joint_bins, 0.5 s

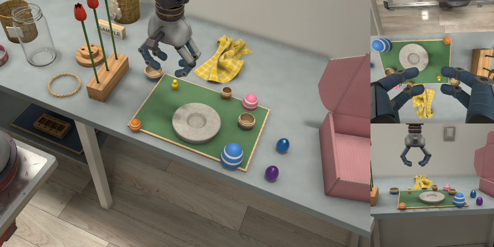R joints 36 18 116 0 45 -126, 677 -276 187, 0 0 -100, 0 100 0, 38, tips 18 -31 131, 18 23 131, -18 23 131, -18 -23 131. Torso joints 363. Base. Camera 96 -550 767, 59 23 -78, 41 -91 4

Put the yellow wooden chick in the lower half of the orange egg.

100 168 89 128 126 156 58 128 132 128 128 127 128 128 127 128 128 129 128 128 128 128 128
